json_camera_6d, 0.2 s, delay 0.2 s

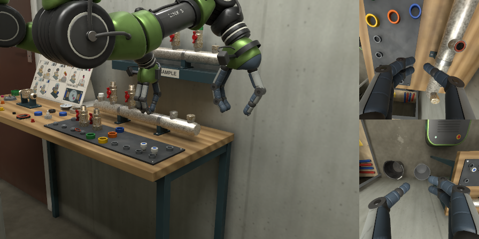R 129 -30 772, -4 96 27, -84 -18 51, 37, tips 0 -28 146, 12 27 147, -12 27 147. L -102 -37 1122, -3 96 28, 53 -22 82, 17, tips 0 18 145, 12 -16 146, -12 -16 147. Base. Camera 375, 3 -96 -28
{"right": {"position": [0.129, -0.030, 0.772], "rotation": [-0.544, 0.211, -0.812, -0.838, -0.180, 0.514], "gripper": 0.037, "thumb": [0.000, -0.028, 0.146], "index": [0.012, 0.027, 0.147], "middle": [-0.012, 0.027, 0.147]}, "left": {"position": [-0.102, -0.037, 1.122], "rotation": [-0.845, -0.177, 0.505, 0.534, -0.223, 0.815], "gripper": 0.017, "thumb": [0.000, 0.018, 0.145], "index": [0.012, -0.016, 0.146], "middle": [-0.012, -0.016, 0.147]}, "base": [0.000, 0.000, 0.000]}

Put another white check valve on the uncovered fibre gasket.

{"right": {"position": [0.129, -0.030, 0.773], "rotation": [-0.544, 0.211, -0.812, -0.838, -0.180, 0.514], "gripper": 0.037, "thumb": [0.000, -0.028, 0.146], "index": [0.012, 0.026, 0.147], "middle": [-0.012, 0.026, 0.147]}, "left": {"position": [-0.105, 0.017, 1.023], "rotation": [-0.840, -0.177, 0.513, 0.541, -0.213, 0.813], "gripper": 0.017, "thumb": [0.000, 0.018, 0.145], "index": [0.012, -0.016, 0.146], "middle": [-0.012, -0.017, 0.147]}, "base": [0.000, 0.000, 0.000]}
